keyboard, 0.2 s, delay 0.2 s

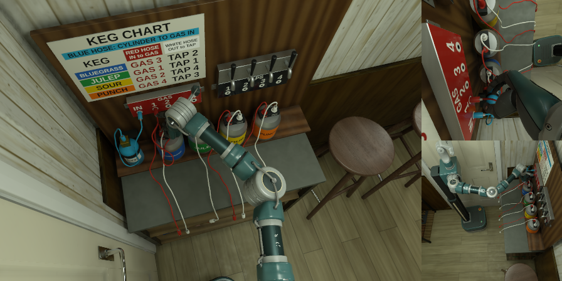R -173 916 514, -73 50 47, 47 86 -19, 27, tips 15 25 124, 24 67 125, 6 68 125, -10 41 65, -21 39 59. Base. Camera 2057, 0 91 42, 100 0 0

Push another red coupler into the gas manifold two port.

> d16 r12 s16 x1
